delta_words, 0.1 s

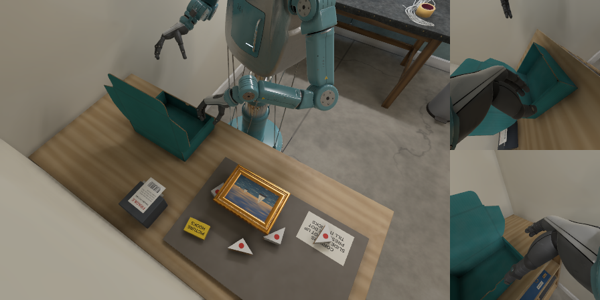R -235 690 891, -4 62 -78, -100 2 7, 96, tips 15 -12 123, 21 106 124, 4 106 125. L -71 787 629, -28 92 -27, 90 15 -42, 34, tips 15 -22 124, 21 -71 125, 4 -72 125. Base. Camera 922, -1 85 52, 100 1 0

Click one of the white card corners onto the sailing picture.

R right 0 tipaway 0 L left 27 down 13 near 2 tipnear 10 cw 7 tipright 3 open 1t500501500i500499500m500500500
